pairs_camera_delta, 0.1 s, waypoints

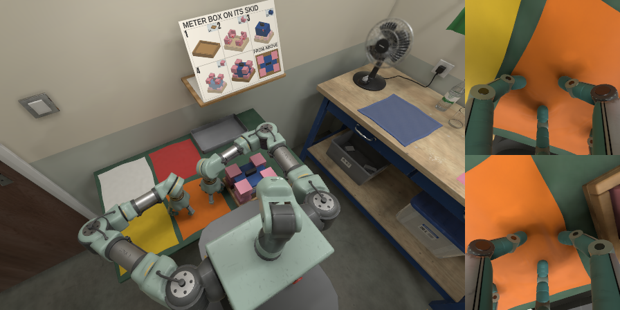R -98 192 1069, 0 59 81, 86 41 -29, 51, tips 0 -33 147, 29 17 147, -28 17 147. L -228 254 1025, 0 59 81, 1 -81 59, 52, tips 0 34 147, 30 -17 146, -30 -17 146. Base. Camera 993, 0 -59 -81

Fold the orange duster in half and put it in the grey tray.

R: position x=+0 y=+2 z=+2 rotation rx=-0.3 ry=+0.4 rz=-0.2 grip=-23 thumb thumb_x=+0 thumb_y=+13 thumb_z=+0 index index_x=-11 index_y=-7 index_z=+0 middle middle_x=+11 middle_y=-6 middle_z=+0 | L: position x=-1 y=+1 z=+2 rotation rx=+0.2 ry=+0.0 rz=-0.5 grip=+2 thumb thumb_x=+0 thumb_y=+0 thumb_z=+0 index index_x=+1 index_y=+1 index_z=+1 middle middle_x=+0 middle_y=-3 middle_z=+0 | base forward=+0 left=+0 turn_left=+0.0
